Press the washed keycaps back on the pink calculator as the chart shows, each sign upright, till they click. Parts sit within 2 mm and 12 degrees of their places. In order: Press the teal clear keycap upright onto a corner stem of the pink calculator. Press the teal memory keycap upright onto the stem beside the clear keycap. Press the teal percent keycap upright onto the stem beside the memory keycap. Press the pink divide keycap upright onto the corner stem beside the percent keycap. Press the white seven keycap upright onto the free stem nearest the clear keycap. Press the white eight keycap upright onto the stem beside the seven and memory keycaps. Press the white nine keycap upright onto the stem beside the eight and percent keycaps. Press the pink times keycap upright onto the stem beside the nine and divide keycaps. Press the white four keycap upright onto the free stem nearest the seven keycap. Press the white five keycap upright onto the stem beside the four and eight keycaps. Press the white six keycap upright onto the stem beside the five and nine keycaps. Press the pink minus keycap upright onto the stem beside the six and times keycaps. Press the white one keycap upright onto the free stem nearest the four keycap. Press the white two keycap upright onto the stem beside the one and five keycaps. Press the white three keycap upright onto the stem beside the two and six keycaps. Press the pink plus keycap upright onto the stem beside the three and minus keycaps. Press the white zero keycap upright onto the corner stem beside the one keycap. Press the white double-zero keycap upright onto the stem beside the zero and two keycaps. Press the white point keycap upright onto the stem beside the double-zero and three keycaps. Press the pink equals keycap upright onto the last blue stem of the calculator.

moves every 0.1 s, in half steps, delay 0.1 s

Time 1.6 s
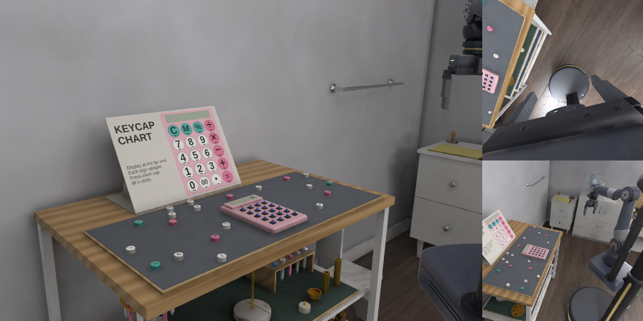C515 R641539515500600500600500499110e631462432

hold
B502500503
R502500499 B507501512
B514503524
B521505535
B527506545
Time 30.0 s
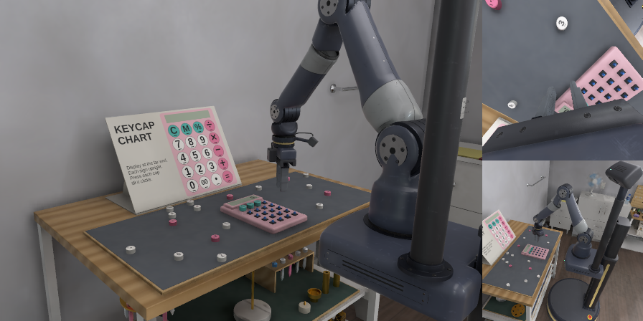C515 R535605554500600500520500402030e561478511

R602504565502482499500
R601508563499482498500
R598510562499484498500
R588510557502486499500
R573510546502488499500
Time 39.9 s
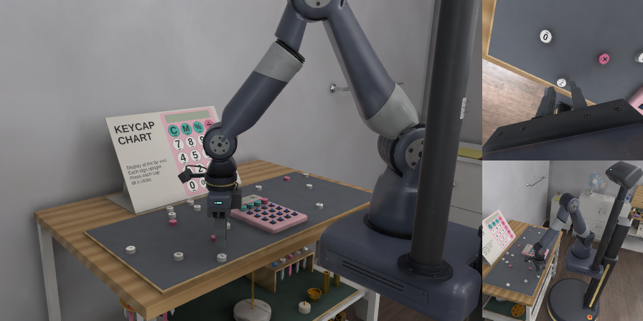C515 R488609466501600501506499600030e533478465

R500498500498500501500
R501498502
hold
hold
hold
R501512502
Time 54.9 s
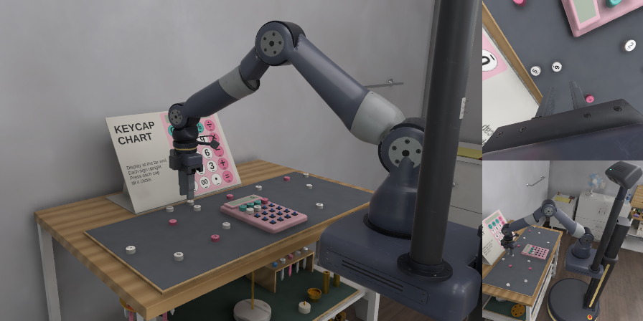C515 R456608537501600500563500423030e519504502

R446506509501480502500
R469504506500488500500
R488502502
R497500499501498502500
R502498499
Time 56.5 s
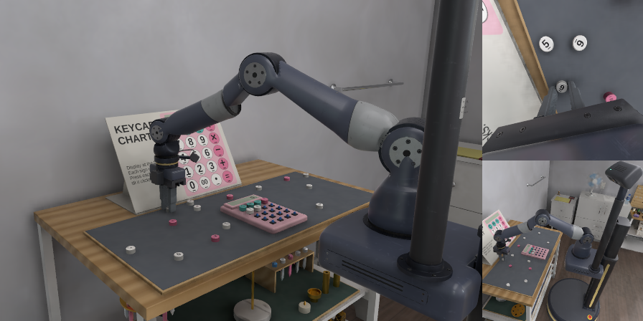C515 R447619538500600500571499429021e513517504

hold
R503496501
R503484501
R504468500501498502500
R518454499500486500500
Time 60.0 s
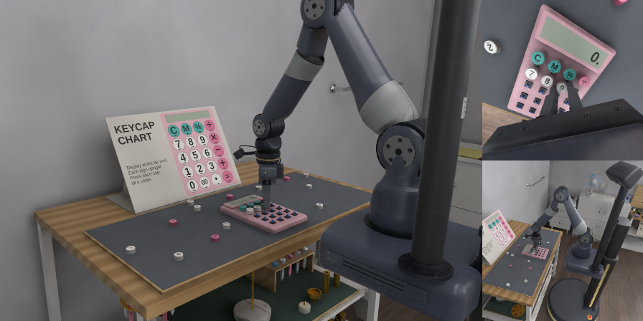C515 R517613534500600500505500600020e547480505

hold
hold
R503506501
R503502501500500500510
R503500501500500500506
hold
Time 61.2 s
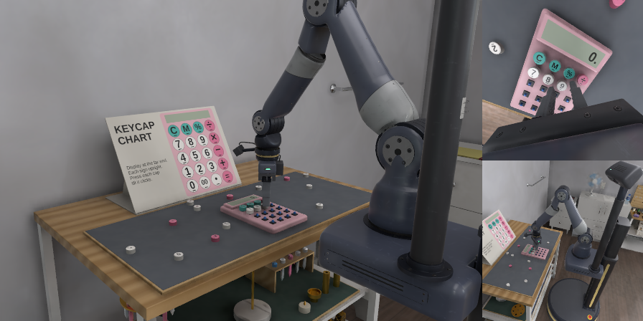C515 R517610534500600500507500600030e549479503

R458478443500542500500
R442484420500560500500
R431492408500570500500
R429500404498572501500
R430506406498572501500
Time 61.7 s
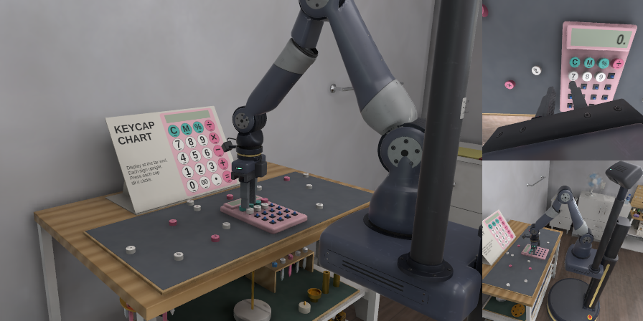C515 R503606515501600501553499585030e544476491

R430510406498572501500
R438512416498564501500
R448510430499554503500
R465508453499538503500
R480506472498524501500
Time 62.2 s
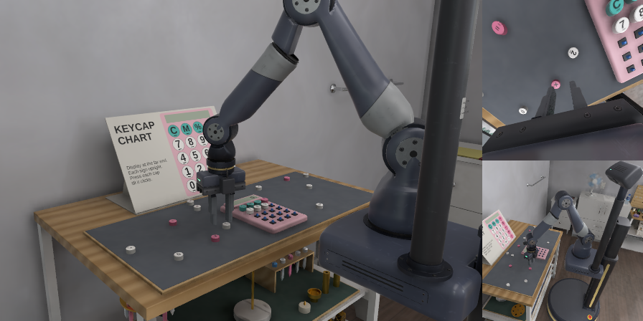C515 R486608493500600501591500542030e534479480

R492502489
hold
hold
R503500501500500500500
hold
hold
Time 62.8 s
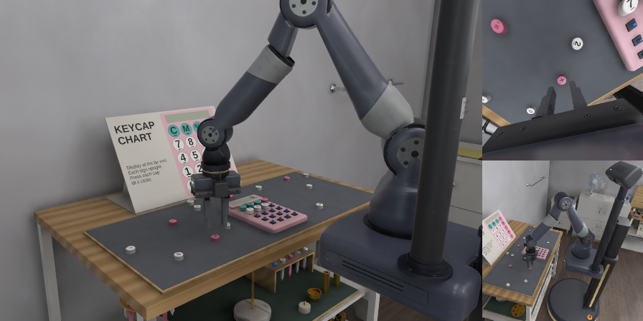C515 R484609490500600500594500535030e532480478

R501510502
R500524500
R500534500
R503534501
R503528501
R503518501500500500470
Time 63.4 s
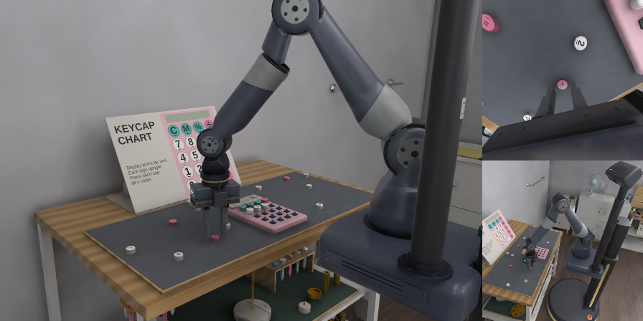C515 R484616490501600500594500535030e527485480

R502508499
hold
hold
R503496501
R503482501
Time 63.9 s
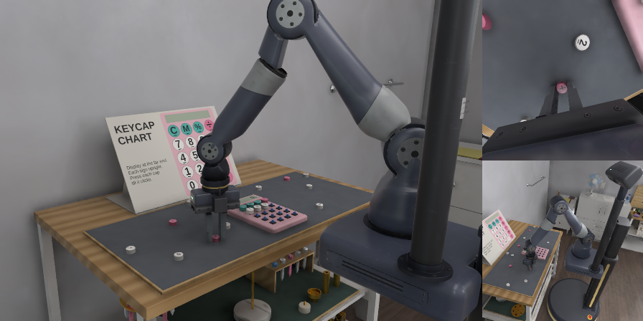C515 R484618490501600500594500535020e526486480

R504468503
R512456514501492502500
R525452529500480500500
R544458551500464500500
R559470570500452500500
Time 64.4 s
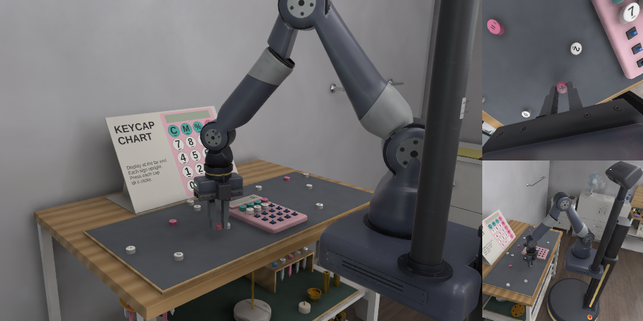C515 R487608495500600500589500545020e535478481

R568482582500444500500
R570490585502440499500
R570498587502440499500
R570502587502440499500
R570502587502440499500
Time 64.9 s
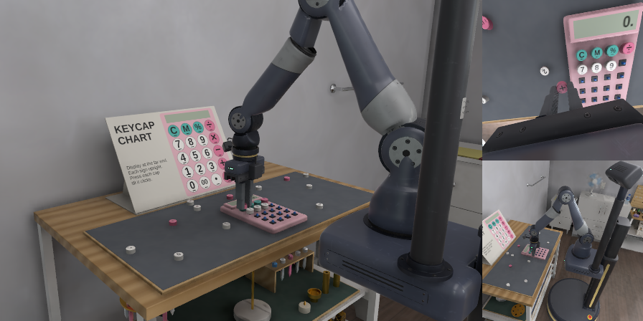C515 R505605517500600499554501584020e546475493

R569502583502442499500
R559504575502450499500
R550504562502458499500
R535502543502470499500
R521502525502482499500
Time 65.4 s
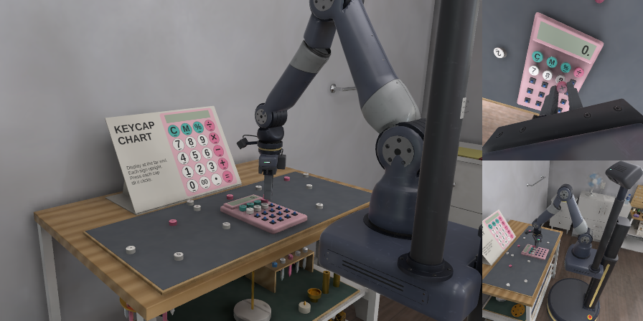C515 R521606536500600500510501599020e553476502

R510500510502490499500
hold
R500498500500500500500
R500500500
hold
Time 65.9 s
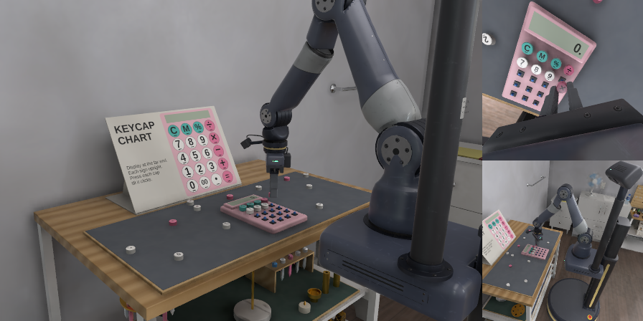C515 R523606539500600500504500600020e553476503

R502508499
R502518499
R500522500
R500520500
R500516500
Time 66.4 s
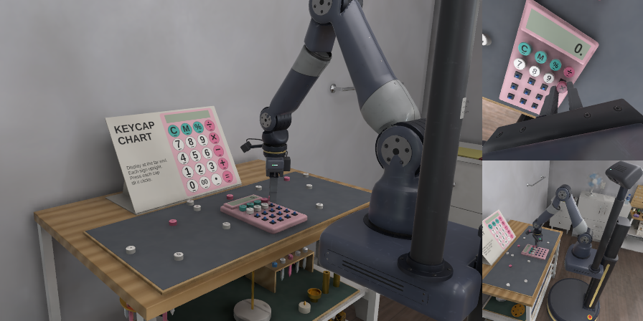C515 R523610539500600500504500600020e551479506

R502514499
R502518499
R502520499
R500516500
hold
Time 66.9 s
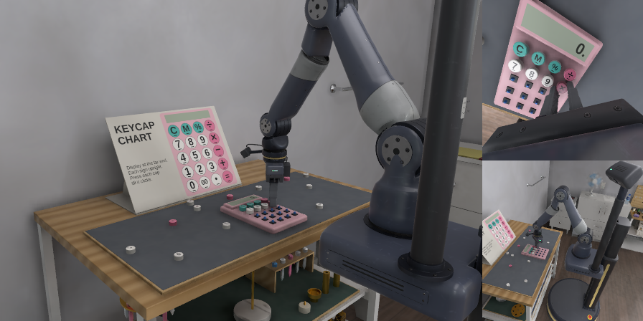C515 R523613539500600500504500600020e550480507

hold
hold
R502506499
R502502499500500500510
R502500499500500500506
hold
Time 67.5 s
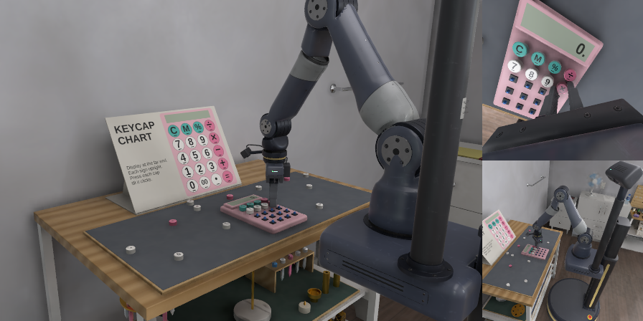C515 R523614539500600500504500600027e550480507

hold
R501496502
R500484500
R501472502500502500504
R500468516500508500500
R497472536500514500500
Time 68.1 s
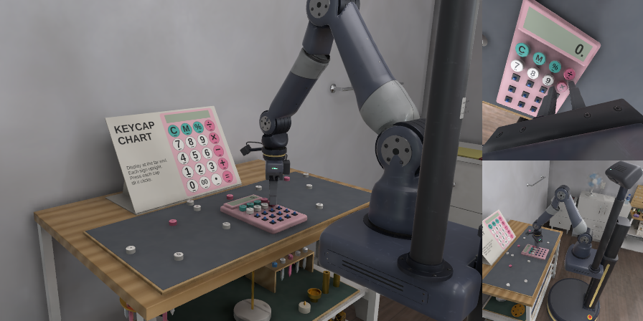C515 R522610539500600500506500600030e552478505

R492478564500526500500
R487484589500538500500
R486492603500544500500
R486500608500546500500
R485506606500544500500
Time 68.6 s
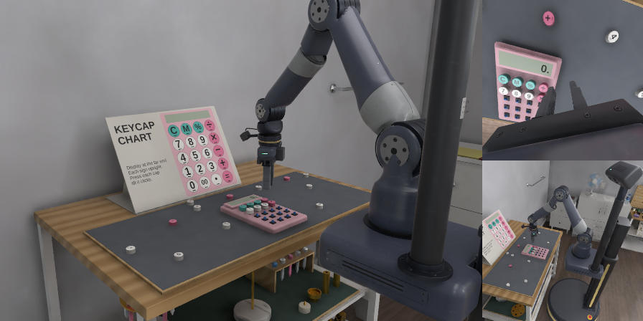C515 R519605561500600500536500593030e552485516

R486510603500544500500
R488510591501538502500
R491510576503532501500
R494508551503522501500
R497504531500514500500
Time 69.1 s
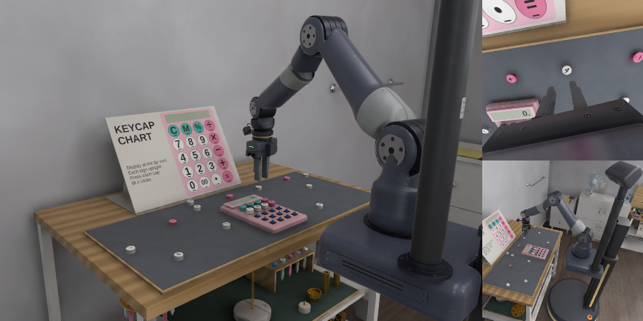C515 R516608585500600500566500575030e550498528

R499500514
hold
hold
hold
hold
hold
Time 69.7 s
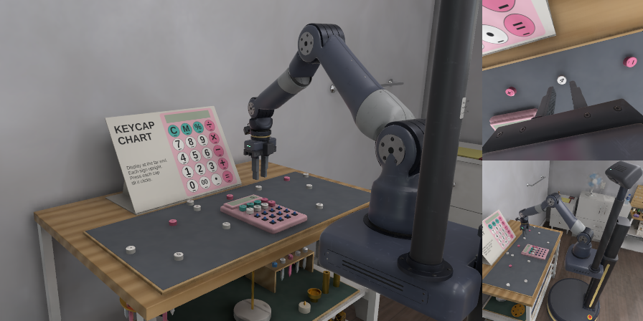C515 R515609588500600499569500572030e550500529

R499498498
hold
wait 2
R502512499
R502526499
R502534499
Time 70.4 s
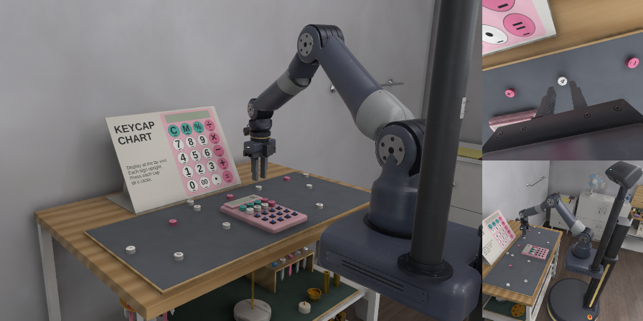C515 R515612588500600499569500572030e549501530

R502534499
R502530499
R501518497501502502470
R501508497
R502500499502500499500
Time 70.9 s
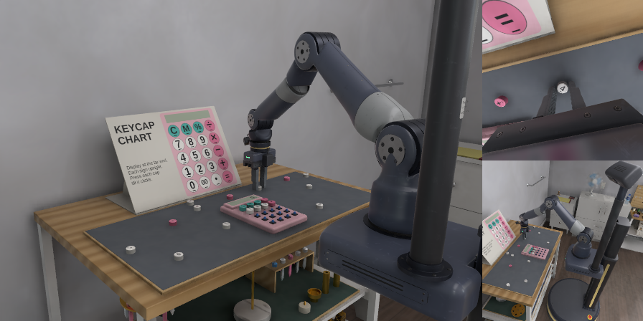C515 R515618588500600500570500571020e548504532

hold
R500496500
R502484499
R502468495
R500454479500494500500
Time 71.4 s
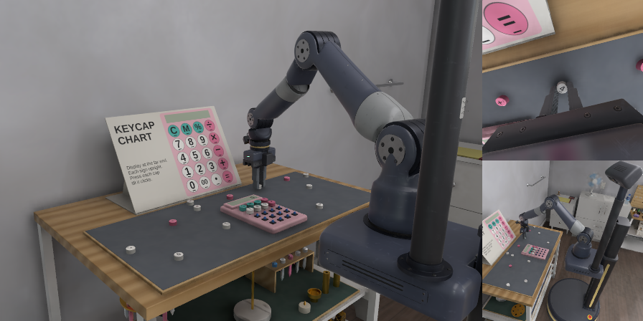C515 R515615588500600500570500572020e549502530

R498450460498488501500
R498456426498478501500
R495466395500470500500
R494480380500466500500
R494492378499464498500
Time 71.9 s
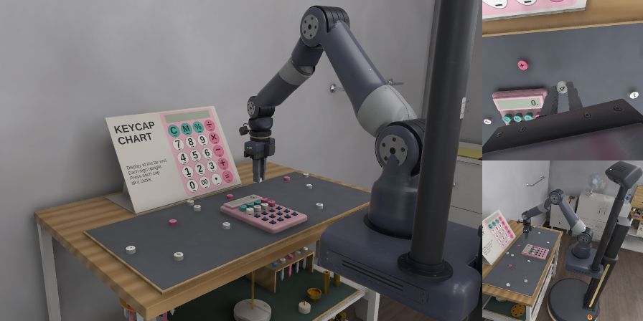C515 R514605566500600501552500585020e550487516

R494498378499462498500
R494500378498464501500
R496502377498464501500
R495502379498464501500
R495502395498470501500
